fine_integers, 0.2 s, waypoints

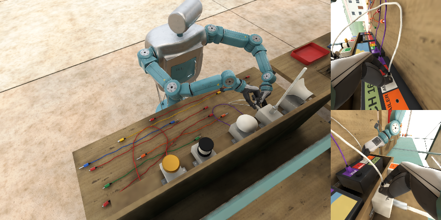R 667 124 243, 77 1 -64, -1 100 0, 2, tips 16 35 124, 16 59 126, 6 45 63. L 666 280 56, 77 -1 -64, 2 100 0, 2, tips 15 -36 125, 15 -60 126, 6 -46 63. Base. Camera 944 -502 995, -54 22 -81, 47 88 -7
66714,12418,24344,-119,22611,57,188,1588,3498,12421,1629,5917,12555,646,4453,6278,66570,28037,5649,174,22626,-108,153,1511,-3641,12471,1536,-6033,12619,628,-4554,6266,0,0,0

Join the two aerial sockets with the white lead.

67352,12354,24345,-105,22600,60,0,1754,5088,11890,1863,4304,11946,644,4454,6266,67206,28117,5651,160,22615,-92,0,1649,-5454,11803,1871,-4020,11855,624,-4552,6250,-8,-18,-1
